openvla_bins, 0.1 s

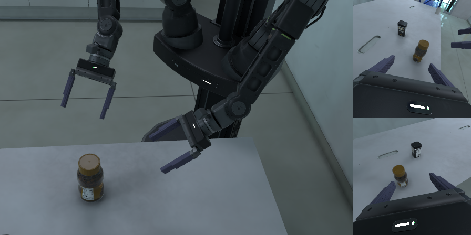R -282 -25 1262, -30 95 -7, -95 -30 -4, 110. L -48 101 1203, -83 52 20, -30 -72 63, 110. Camera 1166, 11 -69 -72

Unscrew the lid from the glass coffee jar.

133 138 123 134 142 134 255 114 137 135 125 130 143 255
